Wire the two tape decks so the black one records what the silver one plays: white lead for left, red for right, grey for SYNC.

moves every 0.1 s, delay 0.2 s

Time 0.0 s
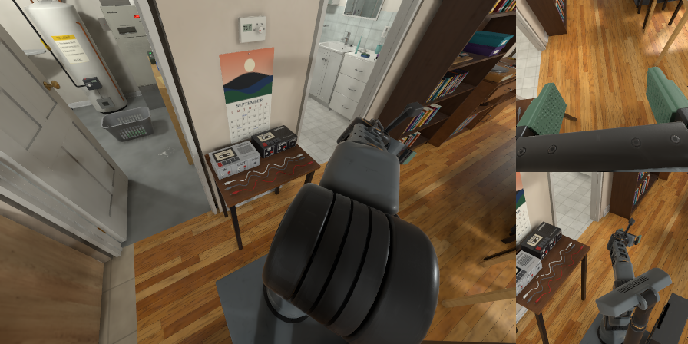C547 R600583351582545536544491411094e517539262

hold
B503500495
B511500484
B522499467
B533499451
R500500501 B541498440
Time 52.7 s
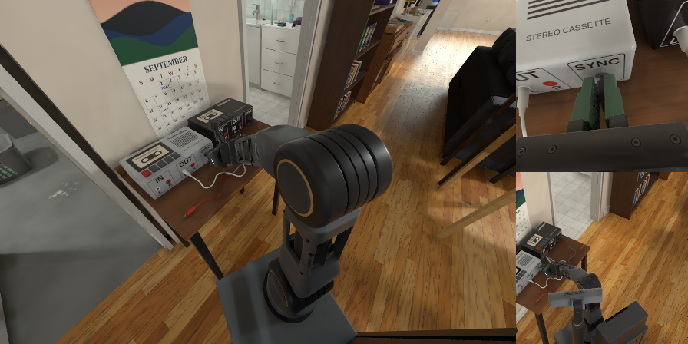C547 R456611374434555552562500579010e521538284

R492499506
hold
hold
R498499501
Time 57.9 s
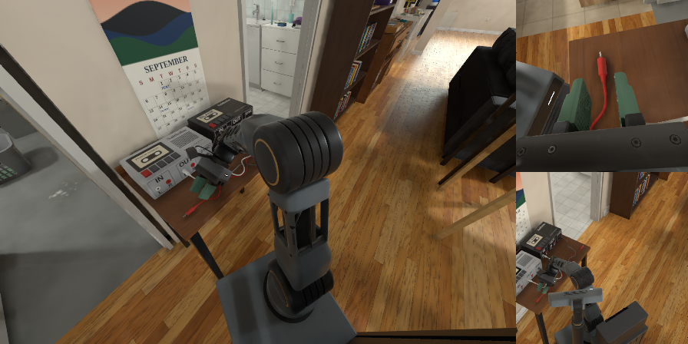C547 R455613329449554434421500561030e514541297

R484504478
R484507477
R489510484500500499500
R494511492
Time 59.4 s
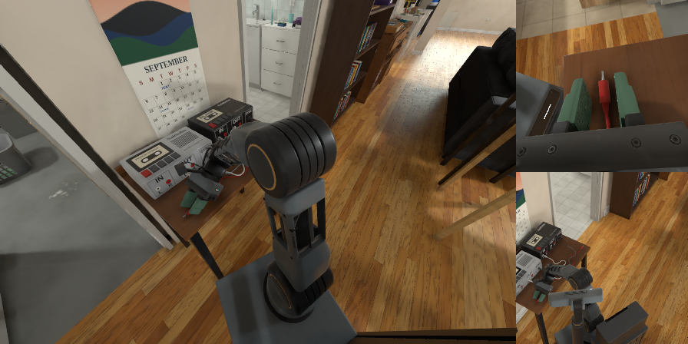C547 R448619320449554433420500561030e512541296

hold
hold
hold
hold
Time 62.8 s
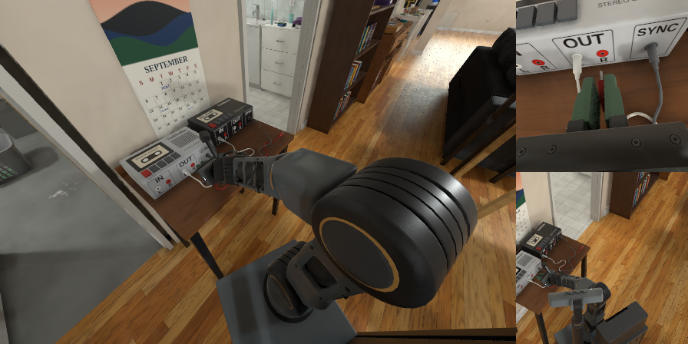C547 R453609354432552552560498580010e530538269

R497500502
hold
hold
R500500500
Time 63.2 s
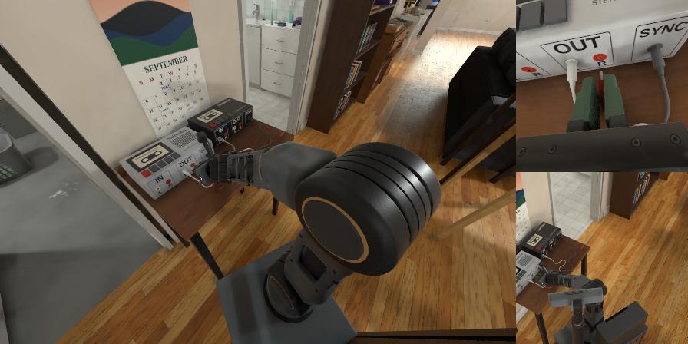C547 R450611356434554552561499579010e526537274

R499500501
R495500505499500500500
R490500508
R489500508
R492500506
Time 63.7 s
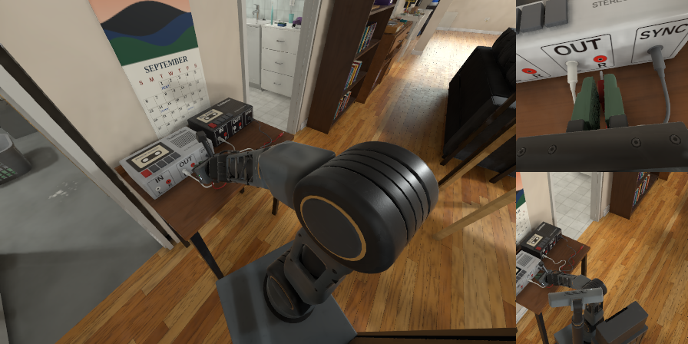C547 R449611357434554551561500579010e525537275

R496499504
hold
hold
hold
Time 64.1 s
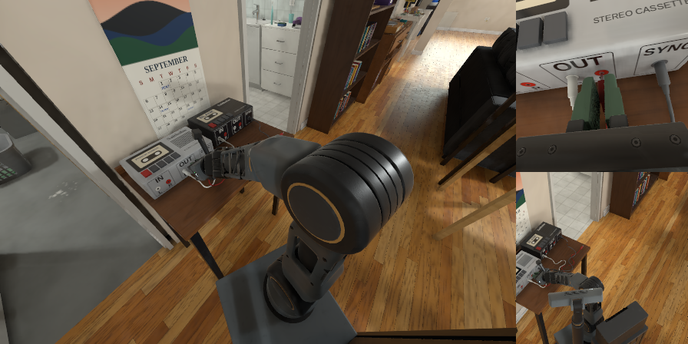C547 R446611360434555551561500579010e523537278

hold
hold
R500499501
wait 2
R497499503
R493499505
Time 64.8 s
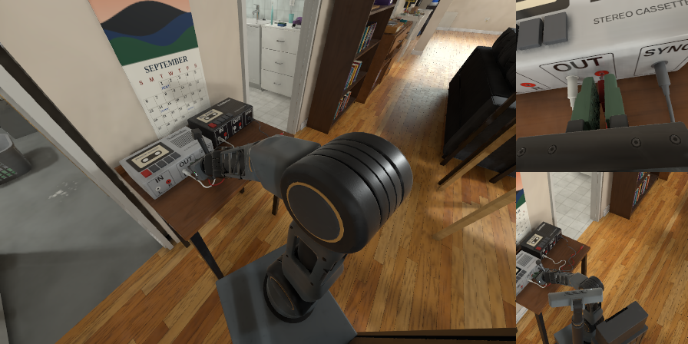C547 R446611360434555551561500579010e523537278

R492499507
R492499507
R493499506
hold
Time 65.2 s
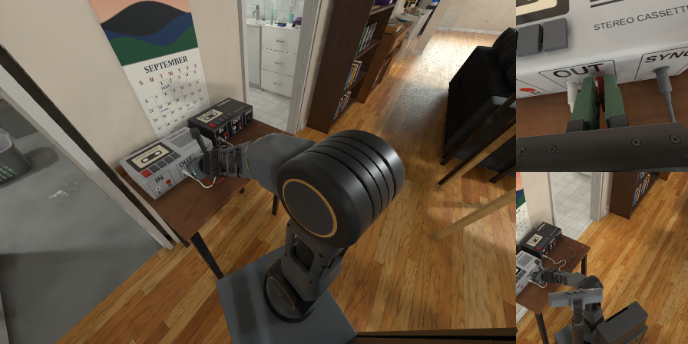C547 R444611361434555551561500579010e521538280

hold
R499498501
R501498499
R502498499
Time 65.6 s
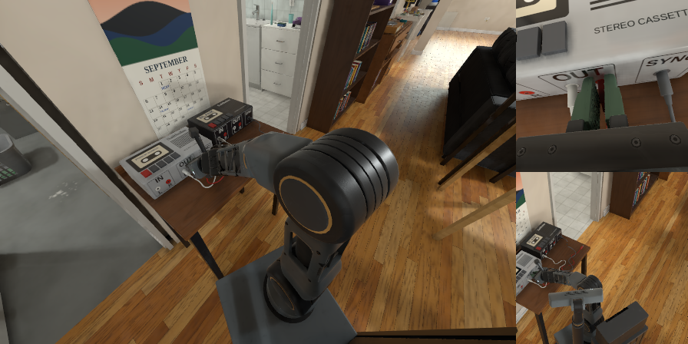C547 R443611362434555551561500579010e521538280

hold
hold
R500500500
hold
hold
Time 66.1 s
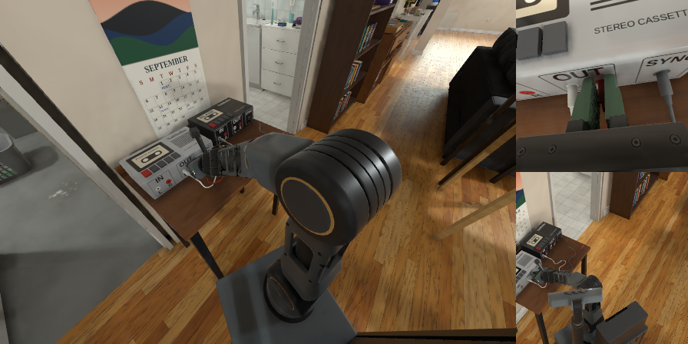C547 R444611362434555551561500579010e521538280

hold
R500500500500500500520
hold
hold
hold
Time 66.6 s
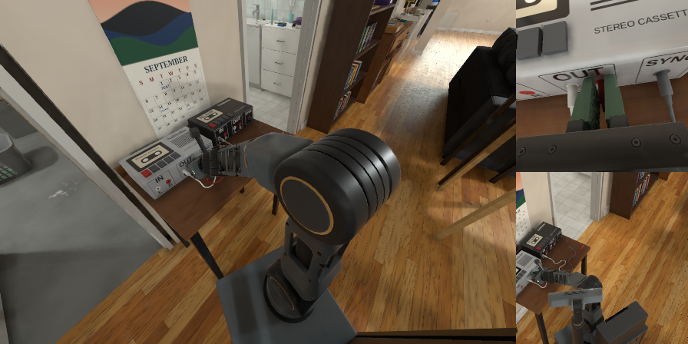C547 R444611362434555551561500579010e521538280

hold
hold
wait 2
R507486495501503501500
R514473493502508502500
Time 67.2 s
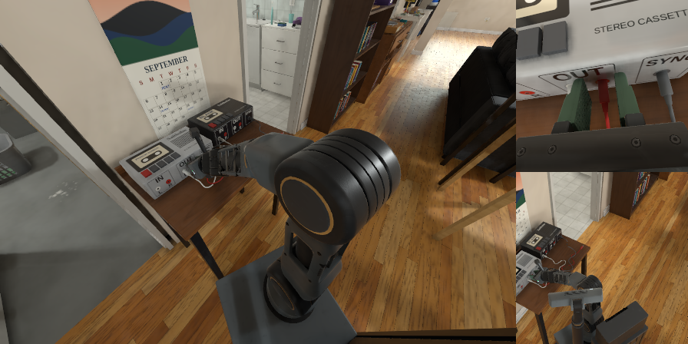C547 R444611362434555551561500579030e521538280

R523475502502513501500
R527487515500517499500
R527494520498517499500
R523496520498516499500
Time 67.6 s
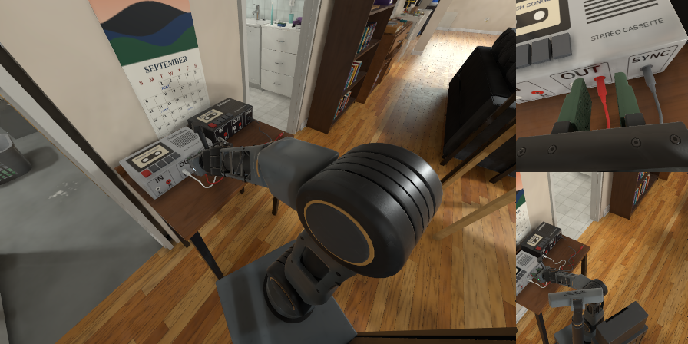C547 R449603361439552559569499572030e527537273

R522498522497516498500
R523498525497517498500
R525499528497518498500
R525500529498519499500
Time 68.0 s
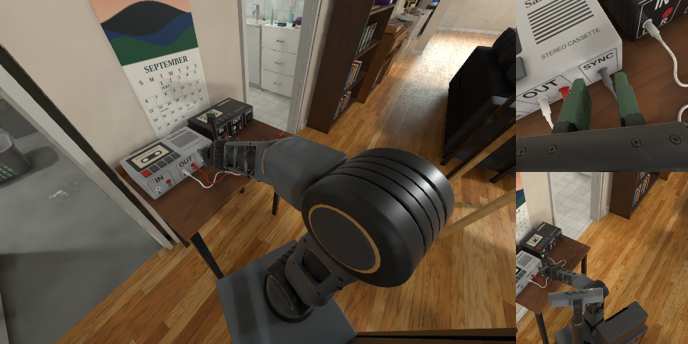C547 R460602370456555571585500553030e527537272

R525501529498520499500
R524501529498520498500
R524501530498520498500
R523502530498520499500
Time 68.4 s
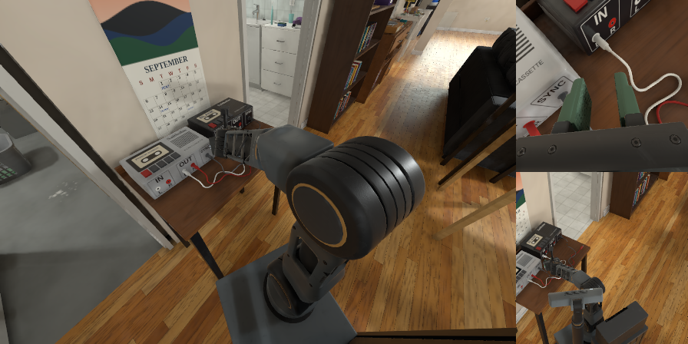C547 R470602382477559578596500528030e524537277

R523502530499520499500
R522503530500519499500
R522503530500519499500
R522504531500520499500
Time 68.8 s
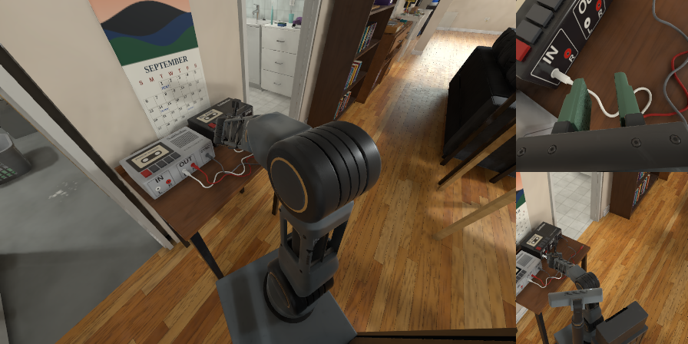C547 R480603395502561579600498499030e518539287

R521504531501520499500
R520505530502519499500
R520505530502519499500
R520506530503520499500
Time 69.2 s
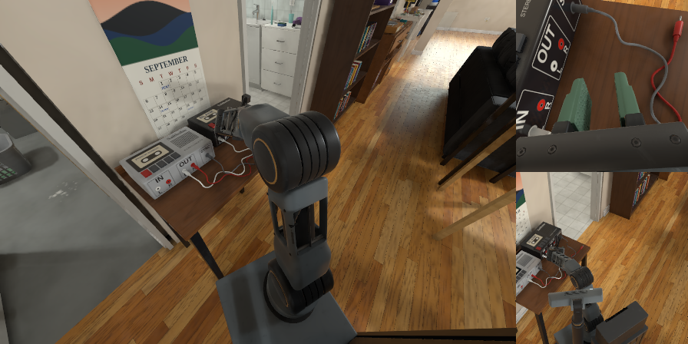C547 R490604408525561575595497470030e513542299

R519507530504520499500
R518507529504519500500
R516508526504517500500
R513510518503513499500
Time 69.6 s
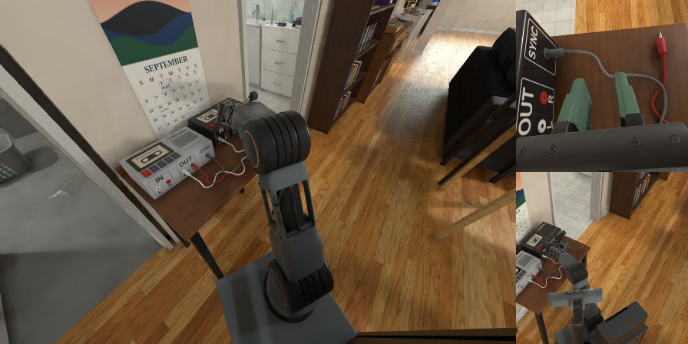C547 R498607421547558567583498444030e508550314

R509510510501508499500
R506507505501504500500
R504505503500502500500
hold
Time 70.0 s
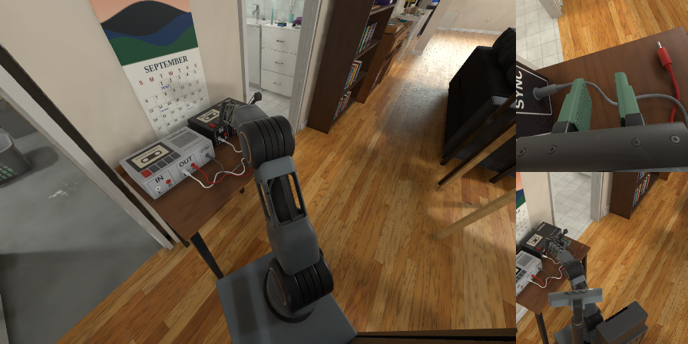C547 R504611429560555558570500429030e505558324

hold
hold
hold
hold
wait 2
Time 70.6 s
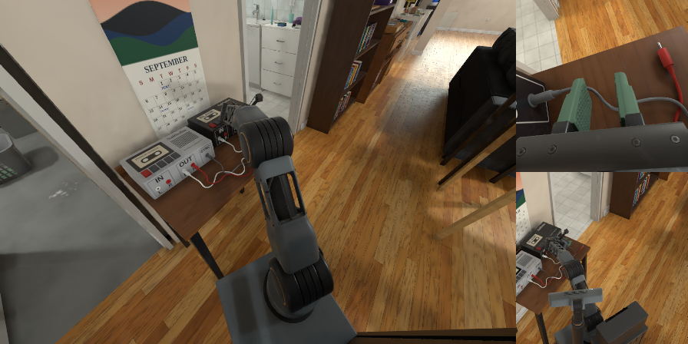C547 R505612429561555557569500427030e505559325

R506495495501493499500
R515490490501487499500
R528490483500490500500
R536498481500496500500
R538505483500499500500
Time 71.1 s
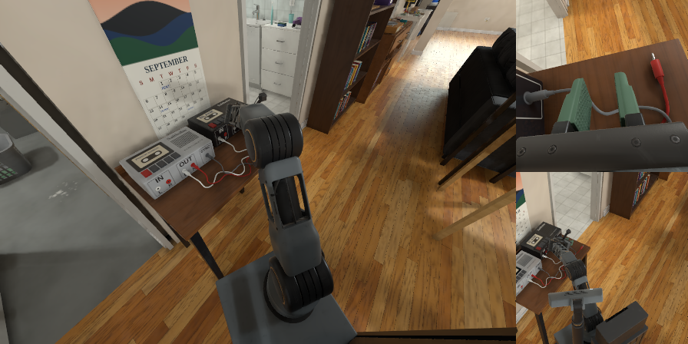C547 R509610427554554565577500436030e508554321

R535511487
R526515494
R517516500
R508515502
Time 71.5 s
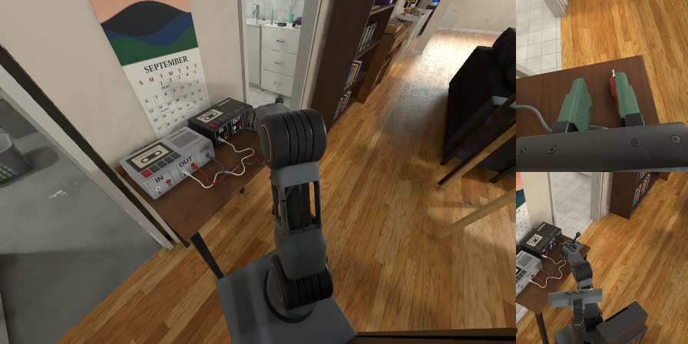C547 R524613420553554565578500437030e515548313

R503512501
R500508501
R499505501
R499502500
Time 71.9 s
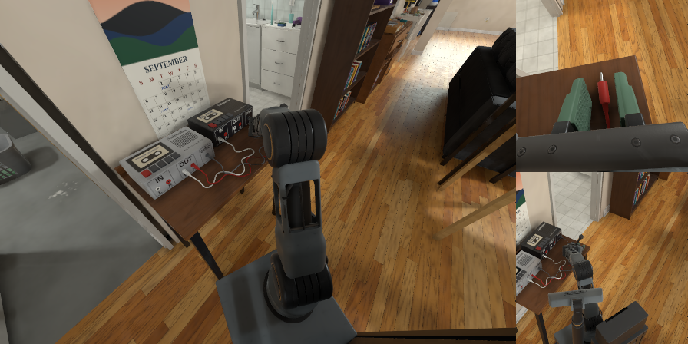C547 R528618421553554565578500437030e517549315

hold
hold
R500502500500500500470
hold
hold
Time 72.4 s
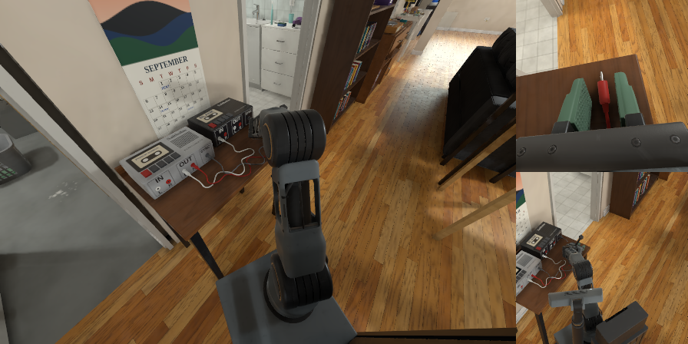C547 R527619421553554565578500437030e516549316

hold
hold
hold
hold
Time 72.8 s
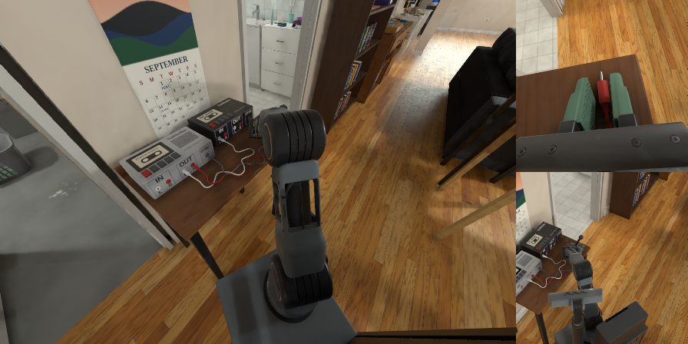C547 R528619421553554565578500437016e516549316

hold
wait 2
R499488500502496501500
R498476500503492502500
R493474497502488502500
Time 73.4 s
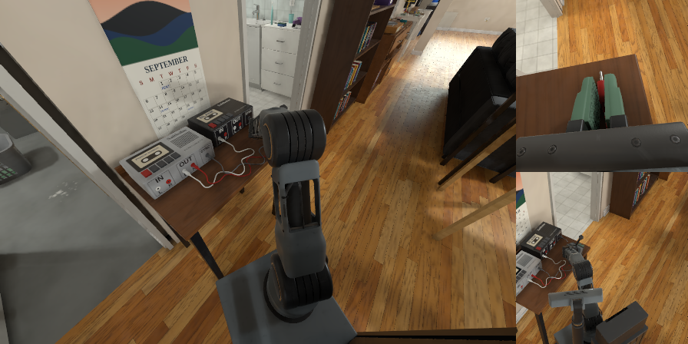C547 R528619421553554565578500437010e516549316

R487483495500484501500
R483488492500482500500
R481491492500482500500
R480493492499482500500
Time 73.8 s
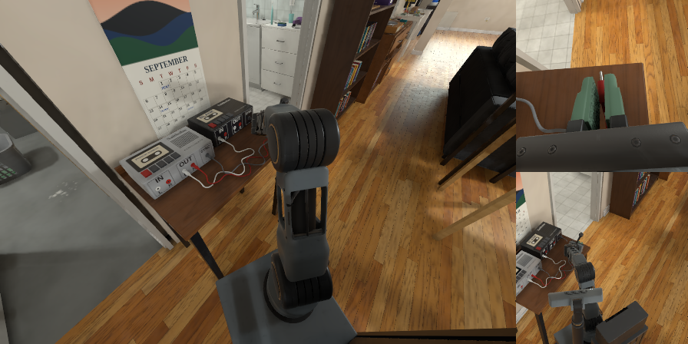C547 R524610420540553575587503451010e519545308

R480494491499481500500
R480494491499481500500
R479495491499482500500
R479496491500482500500
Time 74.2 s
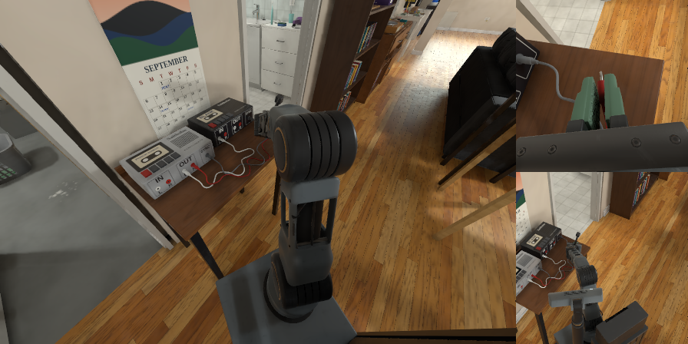C547 R516607416519554582597502476010e521541300

R479497490500482499500
R479498490500482499500
R478498491500482500500
R479499491500481500500
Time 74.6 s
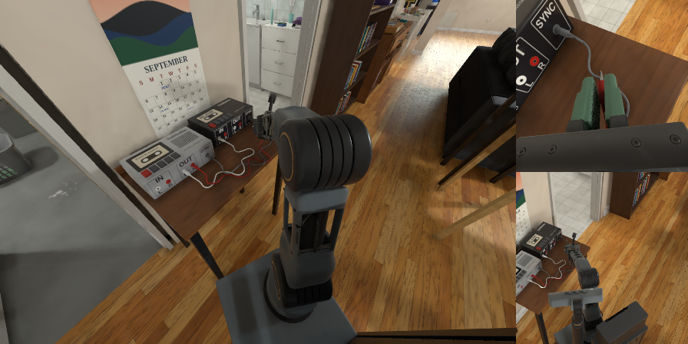C547 R507605412497554584600501503010e522540295

R479499490500481499500
R479500491500482499500
R478500491500482500500
R478501492500482500500
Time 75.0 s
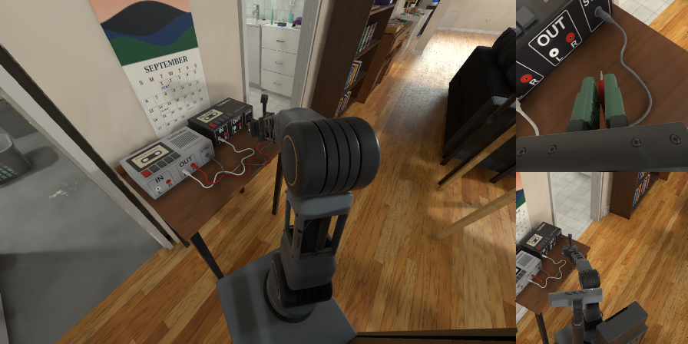C547 R498604408475554580595500530010e522539292

R478501492501482500500
R478502493501482500500
R479503493501481500500
R479504495500481500500
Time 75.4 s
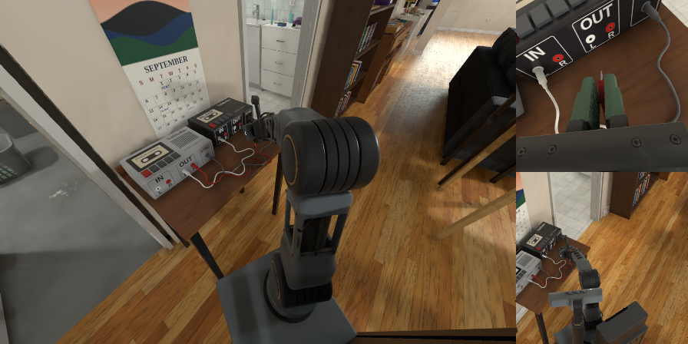C547 R489605404455554571584500554010e522539293

R479506497500483501500
R482512502499486501500
R486516506498490500500
R490513507499494500500
